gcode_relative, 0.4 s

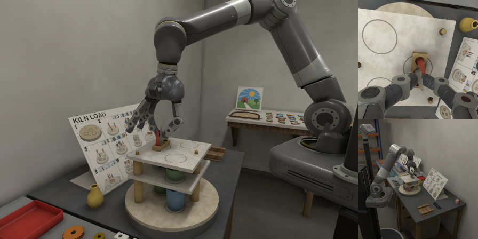R 359 443 251, 7 4 -100, 83 55 8, 3, tips 0 -12 176, 30 100 175, 0 14 178, -30 95 176. Base. Camera -150 767 441, 77 -59 -24, -60 -80 2

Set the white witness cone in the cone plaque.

G91 G1 X0.2 Y0.3 Z-4.1 A0.0 B0.0 C0.0 S0.0
